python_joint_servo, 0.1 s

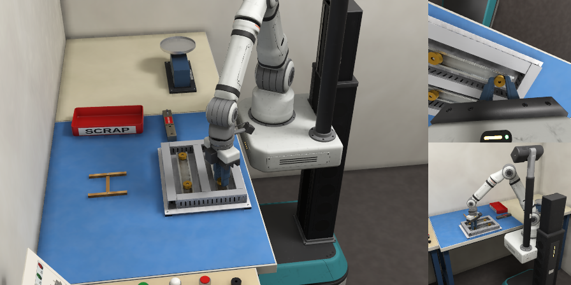R joints -59 22 113 1 45 -147, 304 405 896, -1 0 -100, -43 90 1, 24. Torso joints 431. Base. Camera 529 1731 1959, -12 -81 -57, -99 15 0
arm.servo_j([-1.026, 0.388, 1.977, 0.010, 0.777, -2.570])
arm.gripper.move(0.024)
torso.move(0.431)
base.move(0.000, 0.000, 0.000)

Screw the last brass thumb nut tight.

arm.servo_j([-1.026, 0.386, 1.978, 0.010, 0.777, -2.369])
arm.gripper.move(0.000)
